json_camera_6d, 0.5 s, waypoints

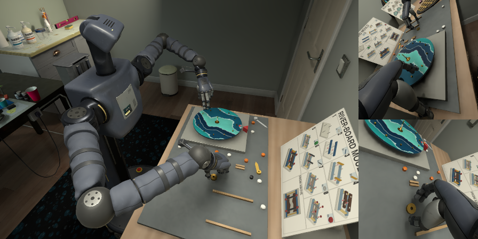R 139 212 815, 4 77 64, 75 -45 49, 39, tips 15 19 124, 24 73 125, 6 73 125, -10 41 66, -22 39 59. L 132 -96 1144, 7 82 57, -21 -55 81, 96, tips 15 12 123, 24 -105 125, 6 -106 125, -10 -40 66, -21 -39 60. Base. Camera 742, -5 -77 -64
{"right": {"position": [0.139, 0.212, 0.815], "rotation": [-0.662, -0.456, 0.594, 0.748, -0.448, 0.489], "gripper": 0.039, "thumb": [0.015, 0.019, 0.124], "index": [0.024, 0.073, 0.125], "middle": [0.006, 0.073, 0.125], "ring": [-0.010, 0.041, 0.066], "little": [-0.022, 0.039, 0.059]}, "left": {"position": [0.132, -0.096, 1.144], "rotation": [-0.975, 0.180, -0.131, -0.209, -0.545, 0.812], "gripper": 0.096, "thumb": [0.015, 0.012, 0.123], "index": [0.024, -0.105, 0.125], "middle": [0.006, -0.106, 0.125], "ring": [-0.010, -0.040, 0.066], "little": [-0.021, -0.039, 0.060]}, "base": [0.000, 0.000, 0.000]}

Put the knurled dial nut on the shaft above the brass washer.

{"right": {"position": [0.139, 0.219, 0.820], "rotation": [-0.662, -0.456, 0.594, 0.748, -0.448, 0.490], "gripper": 0.037, "thumb": [0.015, 0.021, 0.124], "index": [0.024, 0.072, 0.125], "middle": [0.006, 0.073, 0.125], "ring": [-0.010, 0.041, 0.066], "little": [-0.021, 0.039, 0.060]}, "left": {"position": [0.132, -0.096, 1.144], "rotation": [-0.975, 0.180, -0.131, -0.209, -0.545, 0.812], "gripper": 0.096, "thumb": [0.015, 0.012, 0.123], "index": [0.024, -0.106, 0.125], "middle": [0.006, -0.106, 0.125], "ring": [-0.010, -0.040, 0.066], "little": [-0.021, -0.039, 0.060]}, "base": [0.000, 0.000, 0.000]}
